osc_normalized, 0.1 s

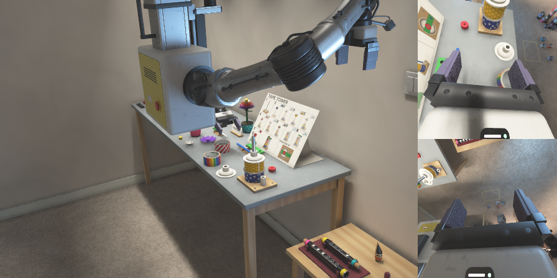R 387 -473 608, 0 0 -100, 0 -100 0, 94. L 369 315 165, -4 -89 -45, -100 4 0, 94. Base. Camera -429 -1286 834, 36 85 -37, 91 -41 -7

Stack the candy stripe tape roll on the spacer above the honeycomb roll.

[0.000, 0.000, 0.000, 0.000, 0.000, 0.000, -1.00, 0.005, 0.140, -0.027, -0.003, 0.003, 0.017, -1.00, 0.000, 0.000, 0.000]
